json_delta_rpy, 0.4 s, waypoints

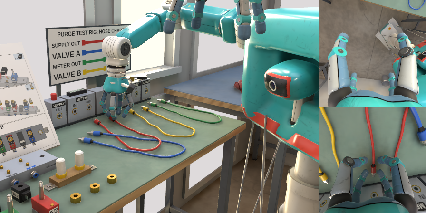R 429 -421 32, 1 0 -100, 89 -45 1, 34, tips 0 -24 123, 23 0 123, 0 23 123, -23 0 123. L 392 148 357, 0 0 -100, 0 -100 0, 126, tips 0 73 123, 73 0 123, 0 -73 123, -73 0 123. Base. Camera 624 591 392, -31 -90 -31, -95 31 3

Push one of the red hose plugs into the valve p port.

{"right": {"position": {"x": 0.1, "y": -0.5, "z": -11.0}, "rotation": {"roll": -0.5, "pitch": 0.2, "yaw": -0.5}, "thumb": {"thumb_x": 0.0, "thumb_y": 0.1, "thumb_z": 0.0}, "index": {"index_x": 0.3, "index_y": 0.0, "index_z": 0.1}, "middle": {"middle_x": 0.0, "middle_y": 0.0, "middle_z": 0.7}, "ring": {"ring_x": 0.0, "ring_y": 0.0, "ring_z": 0.6}}, "left": {"position": {"x": 0.1, "y": 0.9, "z": 0.0}, "rotation": {"roll": 0.0, "pitch": -0.1, "yaw": 0.0}}}
